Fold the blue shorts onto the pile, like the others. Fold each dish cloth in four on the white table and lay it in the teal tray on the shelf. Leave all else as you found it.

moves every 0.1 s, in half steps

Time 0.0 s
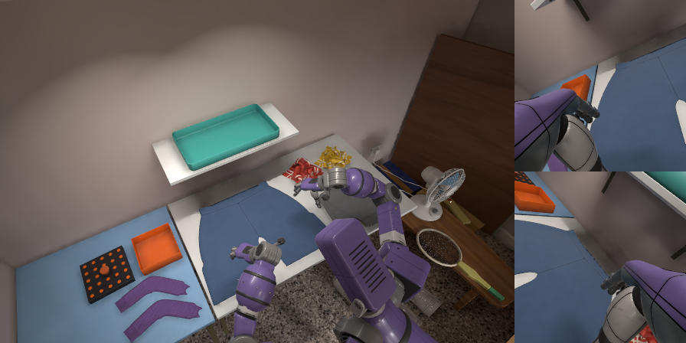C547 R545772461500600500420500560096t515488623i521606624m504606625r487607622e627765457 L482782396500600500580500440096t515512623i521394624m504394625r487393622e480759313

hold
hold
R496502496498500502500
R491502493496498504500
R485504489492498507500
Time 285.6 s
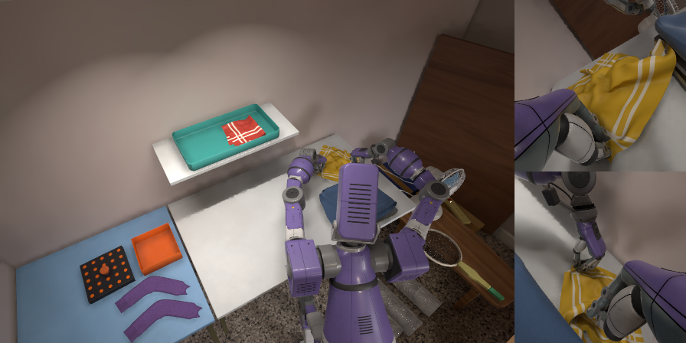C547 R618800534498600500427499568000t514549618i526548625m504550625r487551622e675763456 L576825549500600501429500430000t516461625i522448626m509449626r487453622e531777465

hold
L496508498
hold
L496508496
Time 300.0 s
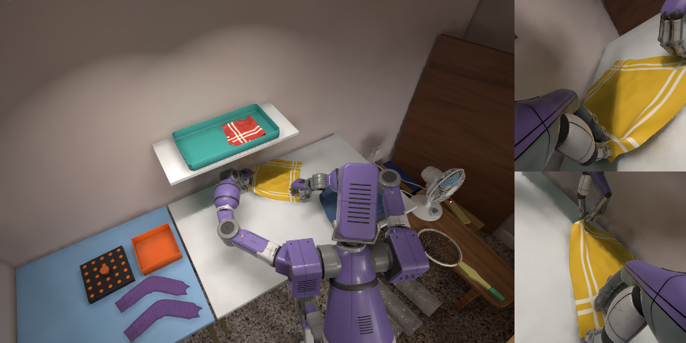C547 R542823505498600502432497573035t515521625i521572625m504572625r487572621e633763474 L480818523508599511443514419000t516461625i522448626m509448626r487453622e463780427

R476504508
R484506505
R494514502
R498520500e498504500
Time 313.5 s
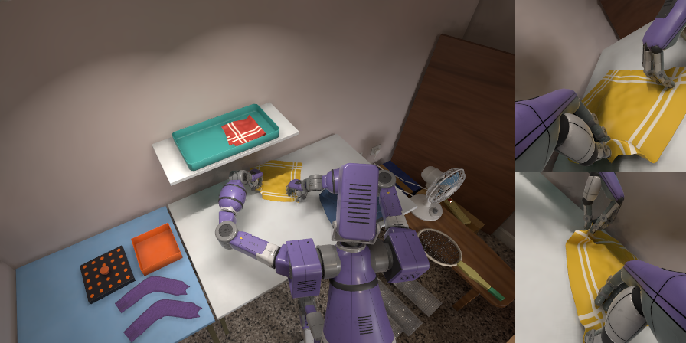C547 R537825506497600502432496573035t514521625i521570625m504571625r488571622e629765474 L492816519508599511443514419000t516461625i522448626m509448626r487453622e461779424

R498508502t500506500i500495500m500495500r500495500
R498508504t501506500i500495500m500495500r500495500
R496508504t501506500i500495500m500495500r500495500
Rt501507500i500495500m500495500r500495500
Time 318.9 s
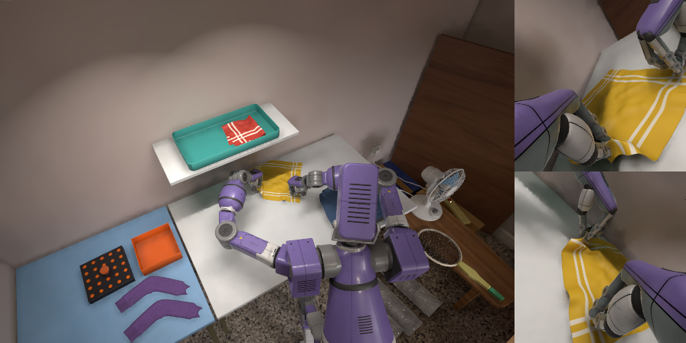C547 R537819506498600503432496573000t513544622i523550626m502550625r488551622e628761474 L491816519508599511443514419000t516461625i522448626m509448626r487453622e461779424

R500502500498502500500t500489501i502509502m499510502r499510501
R500502502498504500500t500475502i501523503m498523503r499523501
R500502502500504500500t501470501i501529502m500525500r500527500
R500502500500504500500i500525500r501517499
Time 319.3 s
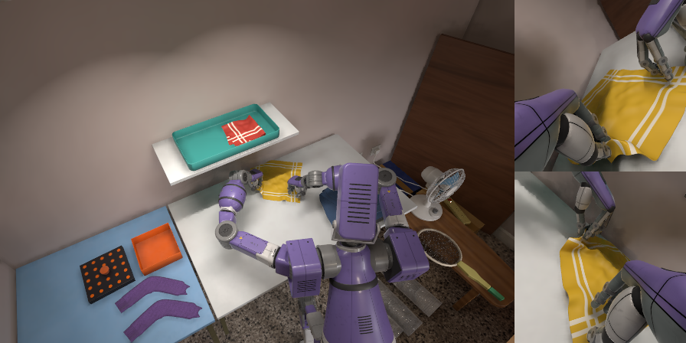C547 R537819507498600502434497575029t513524624i524566629m501570628r487571623e628761474 L491816519508599511443514419000t516461625i522448626m509448626r487453622e461779424

R500502500i499515497m502512498r501510499
R500502502500504498500t501496500i498507498m502506499
R500502502500504498500i498503499
R500500502500504500500
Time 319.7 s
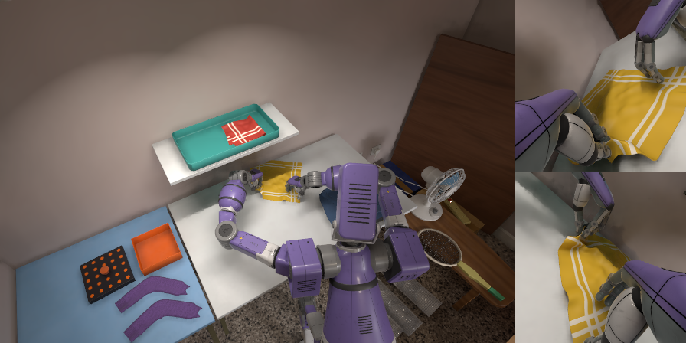C547 R537820507498600502436497577054t514512624i522581626m504581626r488580622e627761474 L491816519508599511443514419000t516461625i522448626m509448626r487453622e461779424

R502500502t501501500
R502502500500504500500t501501501i499499499m500499500
R500502500
R500502500498504498500
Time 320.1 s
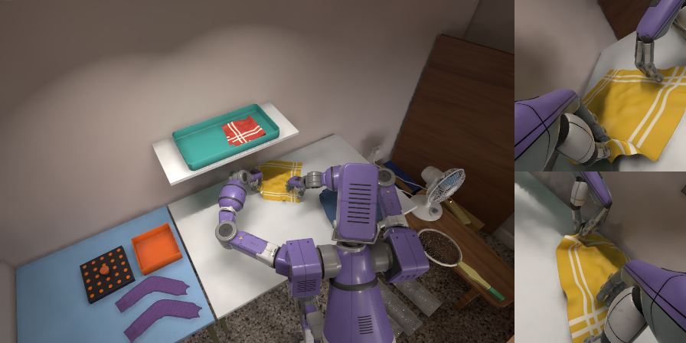C547 R537820507498600502438498578052t515513625i521580625m504581626r488580622e627761474 L491816519508599511443514419000t516461625i522448626m509448626r487453622e461779424

R500502502
R500502502500502500500
hold
R502500500500502500500
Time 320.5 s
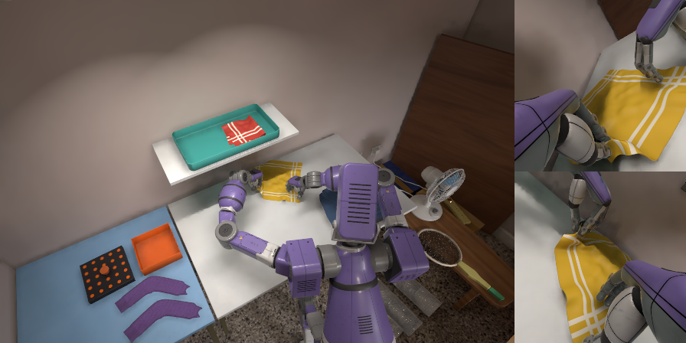C547 R537820507499600502439498579052t515513625i521580625m504580626r488580622e627761474 L491816519508599511443514419000t516461625i522448626m509448626r487453622e461779424

R500500500
hold
R500502500
R500506500
R500510500
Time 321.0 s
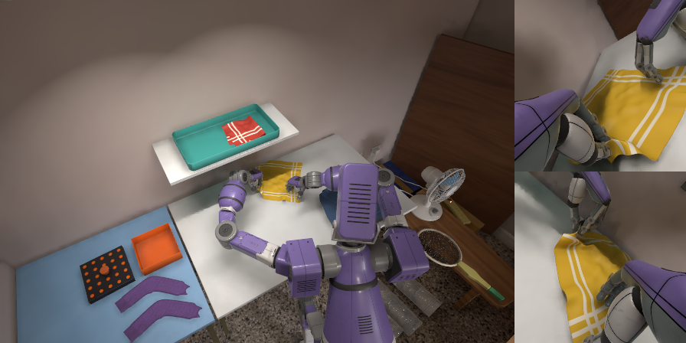C547 R537821507499600501439498579052t515513625i521580625m504580626r488580622e627761474 L491816519508599511443514419000t516461625i522448626m509448626r487453622e461779424

R500512500
R500512500
R500512500
R500510500
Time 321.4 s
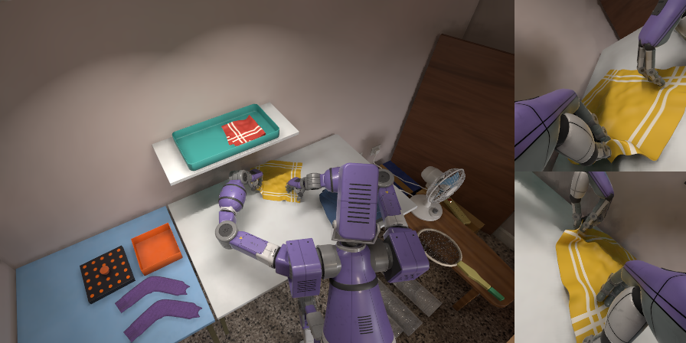C547 R537823507499600501439498579052t515513625i521580625m504580626r488580622e626763474 L491816519508599511443514419000t516461625i522448626m509448626r487453622e461779424

hold
hold
R500500500
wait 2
R500504500
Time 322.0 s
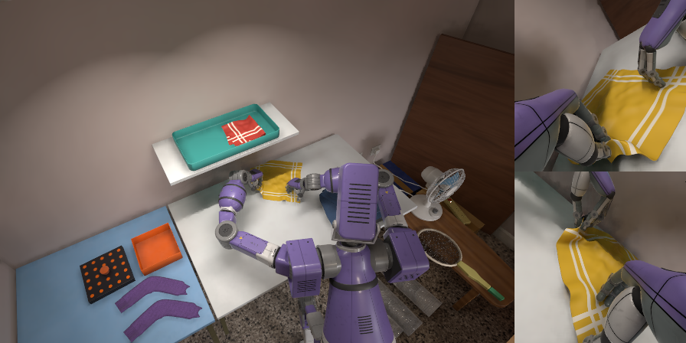C547 R537824507499600501439498579052t515513625i521580625m504580626r488580622e626763474 L491816519508599511443514419000t516461625i522448626m509448626r487453622e461779424

R500506500
R500508500
R500506500
R500506500
R500508500
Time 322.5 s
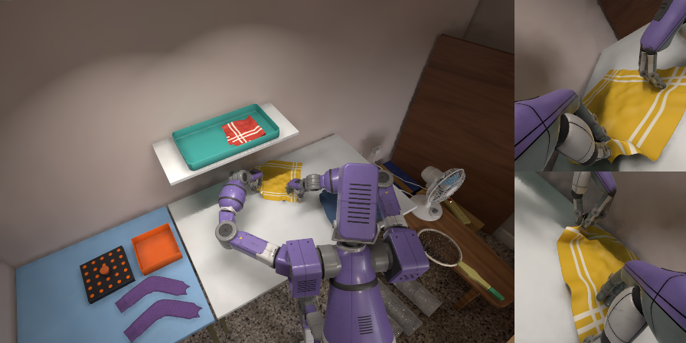C547 R537825507499600501439498579052t514513625i521580625m504580626r488580622e626764474 L491816519508599511443514419000t516461625i522448626m509448626r487453622e461779424

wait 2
Rt501504500i500496500m500496500r500496500
R500508500500500500500t501509500i500491500m500490500r500490500
Rt501512500i500488500m500488500r500488500
Rt501512500i500488500m500488500r500489500
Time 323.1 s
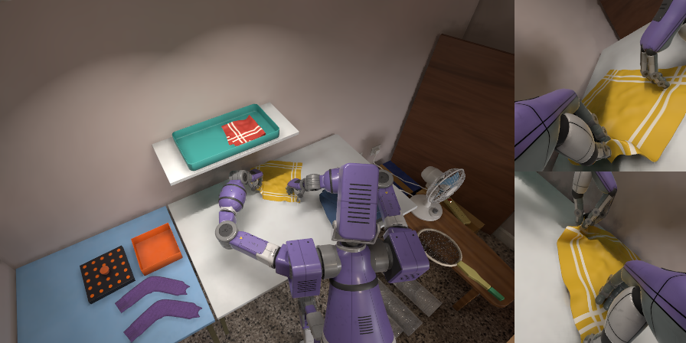C547 R537825507499600501439499579041t514517625i521572625m504572626r488572622e626764474 L492816519508599511443514419000t516461625i522448626m509448626r487453622e461779424

Rt501512500i500495500m500494500
Rt501502499m500498499r500495500
Rt502518496i500491498m500494498r500494500
Rt503531489i500481494m500489496r500494500
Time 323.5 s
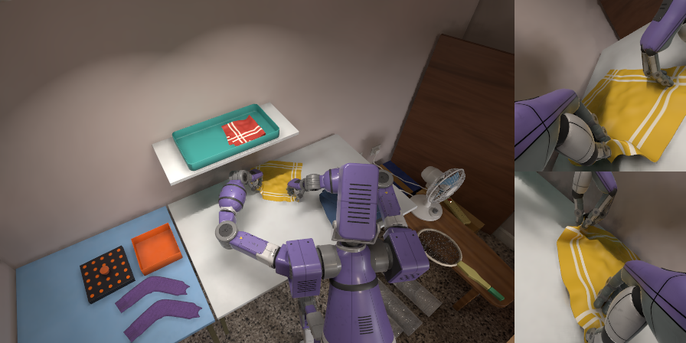C547 R537825507499600501439499579026t515525624i521565625m504565625r488564622e626764474 L492816519508599511443514419000t516461625i522448626m509448626r487453622e461779424

Rt504538485i499478492m501487496
Rt503524489i499485494r500496500
Rt502510497i499491498m500496500r500496500
Rt501497503i500496500m500499501r500495500
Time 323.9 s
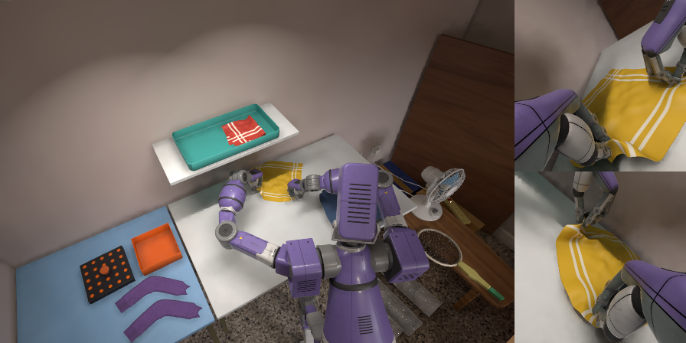C547 R537826507499600501439499579000t515550617i520554622m505555622r488559622e626765474 L491816519508599511443514419000t516461625i522448626m509448626r487453622e461779424

Rt501493504i500498501m500500502r500496499
Rt501493503m500499501r500495499
Rt501492503i500499500m500499501
Rt501493503i500500501r500497500
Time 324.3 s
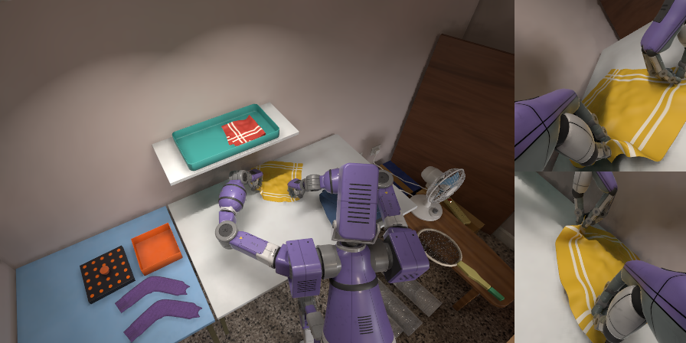C547 R537825507499600501439498579000t514542621i520553624m504554624r488552621e626765474 L491816519508599511443514419000t516461625i522448626m509448626r487453622e461779424

Rt501494503i500501501m500501501
Ri500502501
Rm500500501r500499500
Rt500496501
Rr500499500
Rr500499500
hold
R502504500t501506498i500496499m500498499
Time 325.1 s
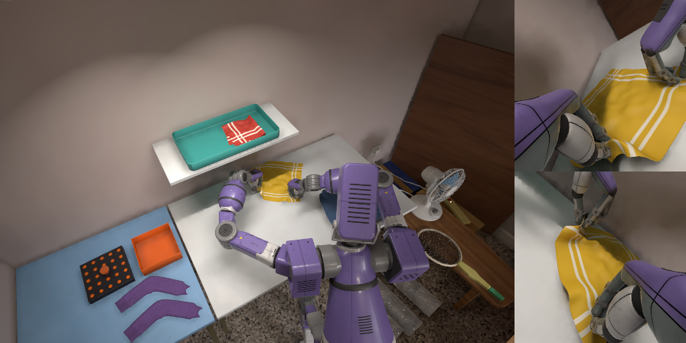C547 R537825507499600501439498579001t515537623i520554624m504553625r488550621e626764474 L491816519508599511443514419000t516461625i522448626m509448626r487453622e461779424

Rt502519493i500489496m500494498
R502502500t504531485i499482492m500491496
R500500500t504529485i499483491m500492496
Rt505527485i498481491m501492496r500498500
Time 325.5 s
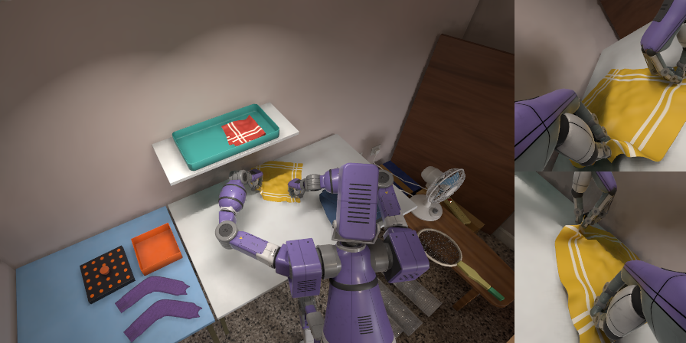C547 R537825507499600501439499579000t514546620i522551624m504549623r488550621e626764474 L492816519508599511443514419000t516461625i522448626m509448626r487453622e461779424

Rm501492496
R500500500t506525486i498480490m501491496r500497500
hold
Ri498479490r500499500
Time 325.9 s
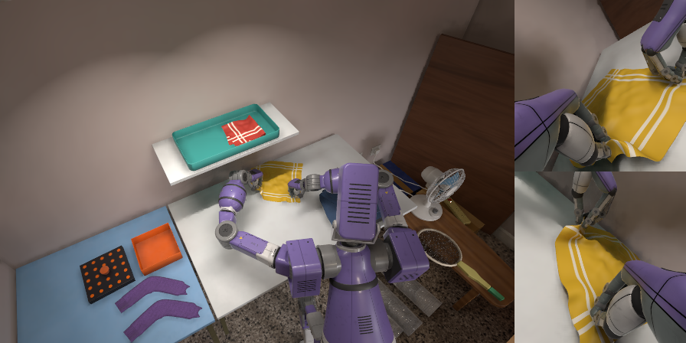C547 R537825507499600501439499579000t515547620i522551625m505549624r488547621e626764474 L491816519508599511443514419000t516461625i522448626m509448626r487453622e461779424

Rt505526485m500491495
hold
R500498500i498479489m500491495
R500494500t506527485i498479489
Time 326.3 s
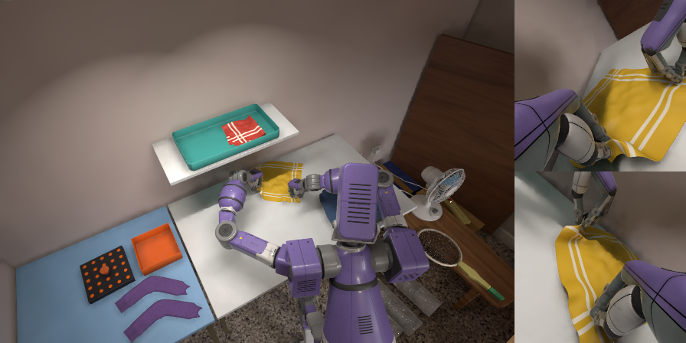C547 R537825507499600501439499579000t514547621i521551625m504549624r488547621e626764474 L491816519508599511443514419000t516461625i522448626m509448626r487453622e461779424

Rm501491495
Ri498478489
Rt506527484m502490495
R500494500
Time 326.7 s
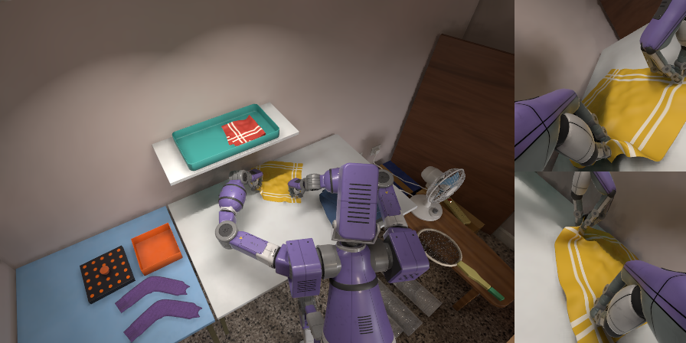C547 R537824507499600501439499579000t514547621i521551625m504548624r488547621e626764474 L491816519508599511443514419000t516461625i522448626m509448626r487453622e461779424

R500484500t505520490i498482492m502494497r500504500
R500484500t503512494i499488495m500496498
R500492500t501504497i500492497m499499499
Rt500496501i500498500m499501501
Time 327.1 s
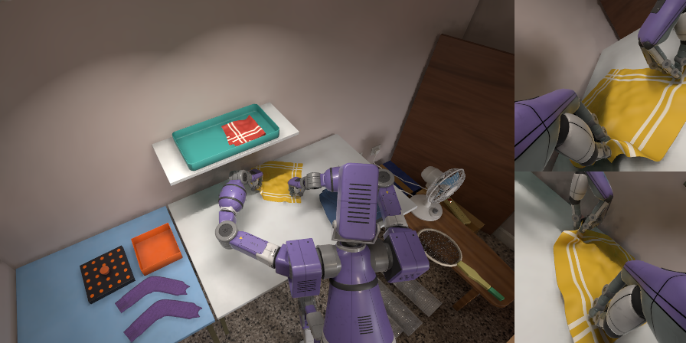C547 R537822507499600501439499579000t514545621i523550625m504548624r488550621e627763474 L491816519508599511443514419000t516461625i522448626m509448626r487453622e461779424

Rt500495501i499500500m499502501
hold
Rt500493501i500503501m499506502r500505501
Rt500480502i501518503m498519503r499517502
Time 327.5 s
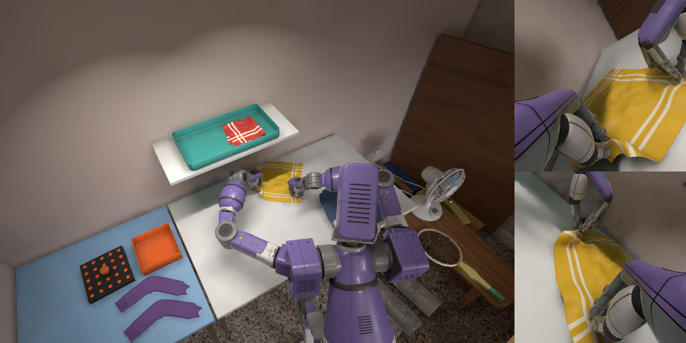C547 R537822507499600501439499579000t514539623i522553626m503553626r488553622e627763474 L491816519508599511443514419000t516461625i522448626m509448626r487453622e461779424

R500500502t500468502i501536502m499532502r500528501
Rt500468501i500531500m500532500r500528500
R500498502500498500500t500479500i499523498m502520498
Ri499513497m502510497r500512499
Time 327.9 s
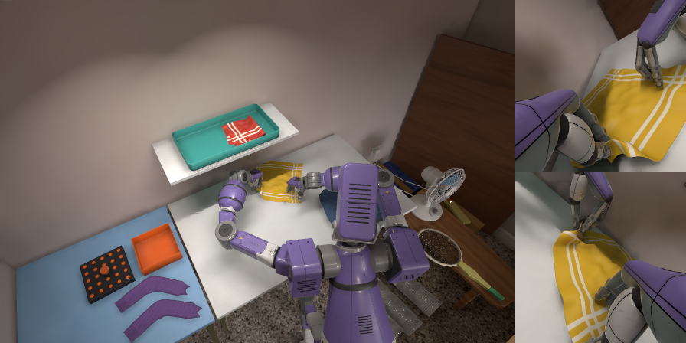C547 R537822508499600501439499579065t514506624i522585629m503586627r487583623e627763474 L491816519508599511443514419000t516461625i522448626m509448626r487453622e461779424

Rt501498500i499509497r500507499
R498500502i499503498
Ri499499498
hold
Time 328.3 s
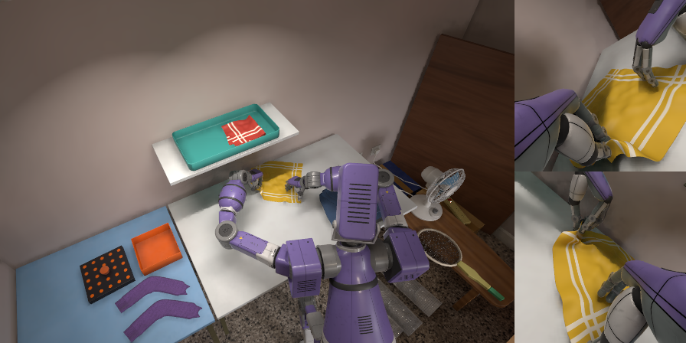C547 R537822508499600501439499579069t515505624i521589626m504589625r487589622e626763474 L491816519508599511443514419000t516461625i522448626m509448626r487453622e461779424

hold
R500498502500498500500
hold
hold
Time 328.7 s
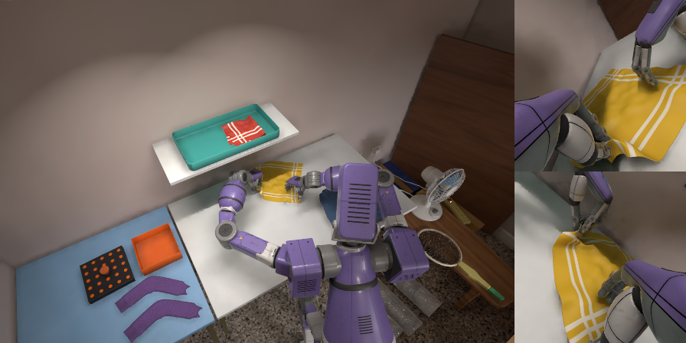C547 R537821508499600501438499578068t515505624i521588625m504589625r487589622e626763474 L491816519508599511443514419000t516461625i522448626m509448626r487453622e461779424

hold
R498500502
hold
hold
R500498500502498500500
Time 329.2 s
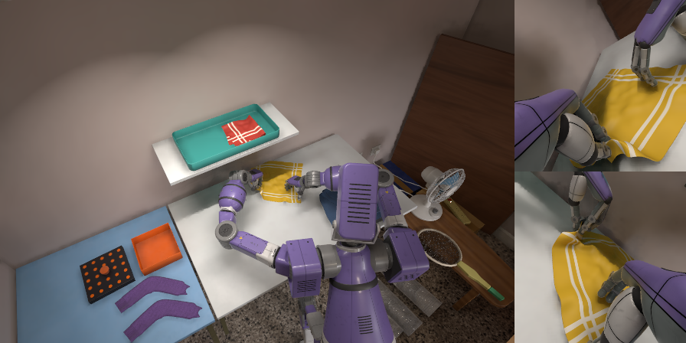C547 R537821509499600501438499578068t515505624i521588625m504589625r487589622e626763474 L491816519508599511443514419000t516461625i522448626m509448626r487453622e461779424

hold
R500500500500500500500
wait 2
R500502500
R500506500
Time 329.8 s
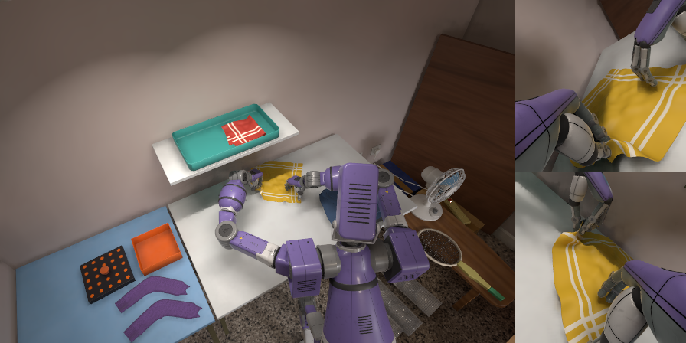C547 R537821509499600501438498578068t515505624i521588625m504589625r487589622e626763474 L491816519508599511443514419000t516461625i522448626m509448626r487453622e461779424

R500510500
R500510500
R500510500
R500510500
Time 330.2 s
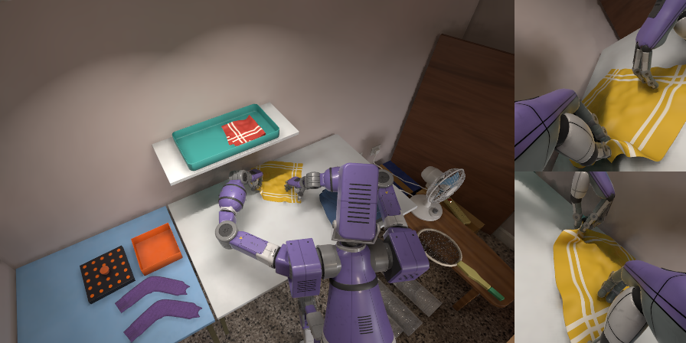C547 R537823509499600501437498578068t515505624i521588625m504589625r487589622e626764474 L491816519508599511443514419000t516461625i522448626m509448626r487453622e461779424

hold
R500502500500500502500
hold
hold
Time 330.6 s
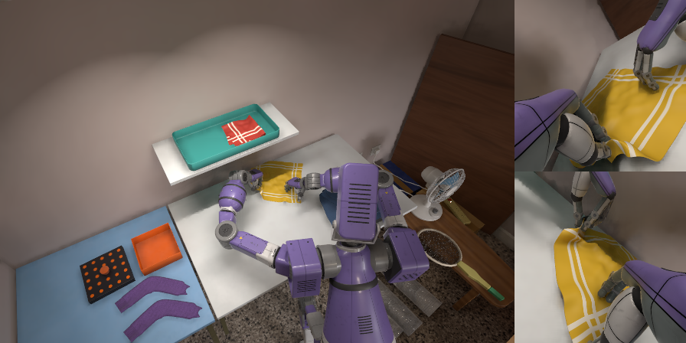C547 R537824509498600502437498578068t515505624i521588625m504589625r487589622e626765474 L491816519508599511443514419000t516461625i522448626m509448626r487453622e461779424

R500502500
R500504500498500498500
R500506500
hold
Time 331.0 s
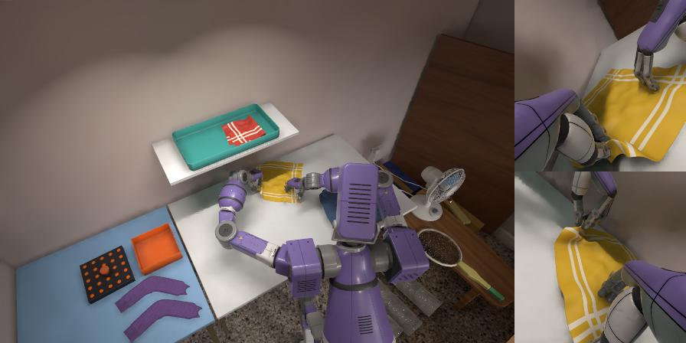C547 R536825508499600500437499578068t515505624i521588625m504589625r487589622e626765474 L491816519508599511443514419000t516461625i522448626m509448626r487453622e461779424

hold
hold
Rt500504500i500495500m500497500r500497500
Rt500509500i500489500m500491500r500491500
Rt500512500i500487500m500488500r500488500
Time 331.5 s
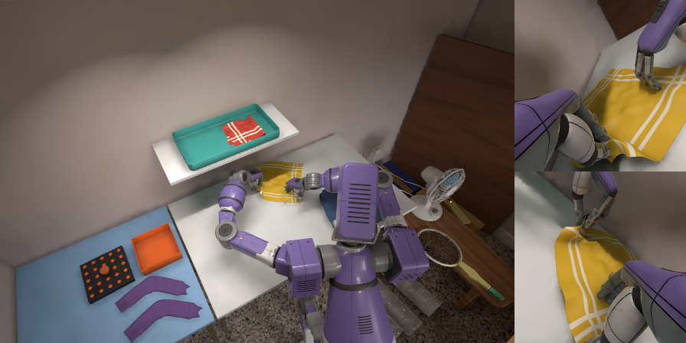C547 R537825509499600501437499578057t515510624i521581625m504583625r487583622e626765474 L491816519508599511443514419000t516461625i522448626m509448626r487453622e461779424

Rt500512500i500493500m500488500r500488500
Ri500495500m500495500r500495500
Rt500503500m500496500r500496500
Rt500502500
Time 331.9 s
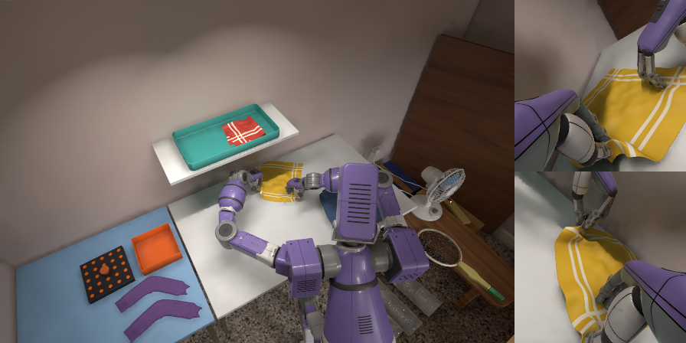C547 R537825509499600501437499578041t515519624i521574625m504575625r487575622e626765474 L491816519508599511443514419000t516461625i522448626m509448626r487453622e461779424

Rt500502499r500495500
Rt501508499i500496500m500497500r500495500
Rt501508499r500495500
Ri500496500m500497500
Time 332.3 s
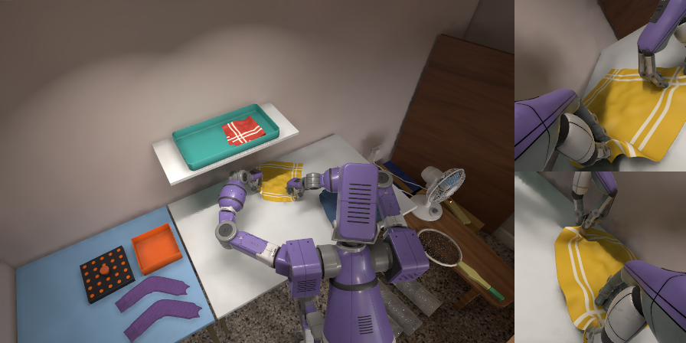C547 R537825509499600501437499578030t516526624i521570625m504571625r487569622e626765474 L491816519508599511443514419000t516461625i522448626m509448626r487453622e461779424

Rt500504500i500497500m500497500r500496500
Rt499501500
Rm500498500r500497500
Rt500499500i500499500m500498500r500497500
hold
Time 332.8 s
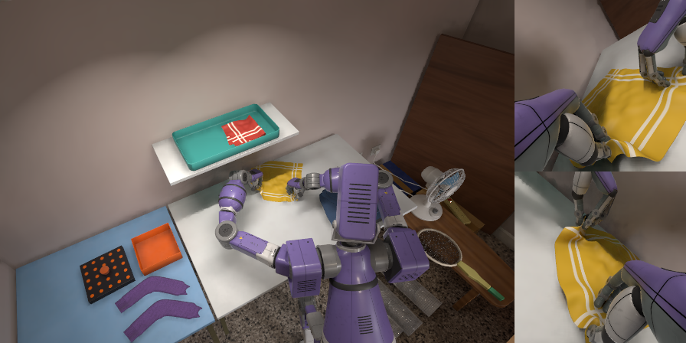C547 R537825509499600501437499578026t515527624i521568625m504568625r487564622e626765474 L491816519508599511443514419000t516461625i522448626m509448626r487453622e461779424

Rt500498500
hold
hold
hold
Ri500501500
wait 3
R500502502t500501500i500499500
R498502504502500502500t500505500i500497500m500498500
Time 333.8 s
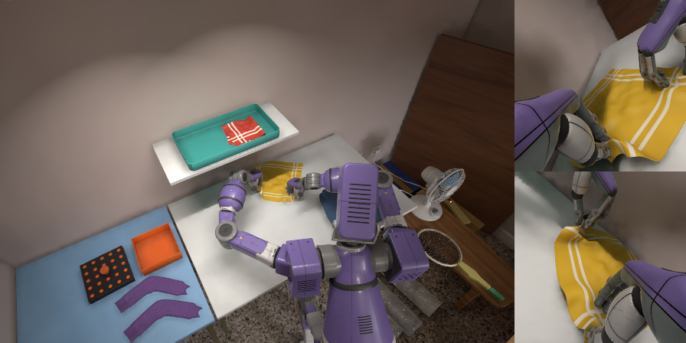C547 R537825509499600501437499578028t515525624i521568625m504567625r487563622e626765474 L491816519508599511443514419000t516461625i522448626m509448626r487453622e461779424

Rt501509498i500494499m500497499
R498502502504500502500t501509498r500499500
R496502504504500504500t500507498i500496499m500497499r500498500
R496500504t500504500
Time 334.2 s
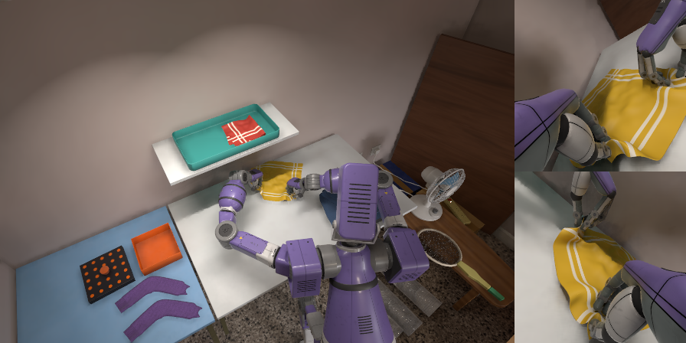C547 R536825510497600503438495578013t516535622i521562624m504564624r487562622e626766475 L491816519508599511443514419000t516461625i522448626m509448626r487453622e461779424

Ri500498500
R496500502t500502500i500498500m500499500r500498500
R496500504t500502500i500497500m500498501r500498500
R496500504t500503500r500497500
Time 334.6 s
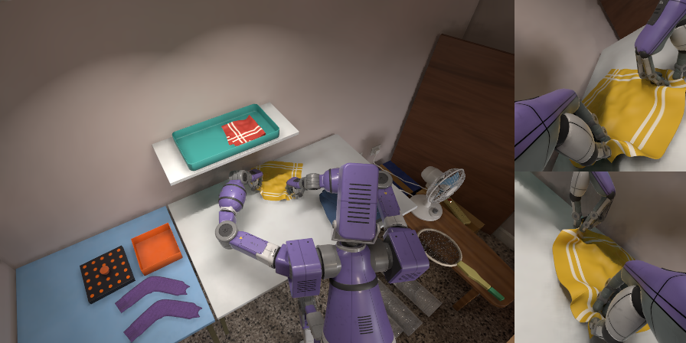C547 R535825510497600503437495578010t516536622i521560624m504562624r487560622e626766475 L491816519508599511443514419000t516461625i522448626m509448626r487453622e461779424

R496500504i500498500m500498500
Rt500503499i500497499m500497499r500498500
R498500502t500503499r500498500
Rr500498500
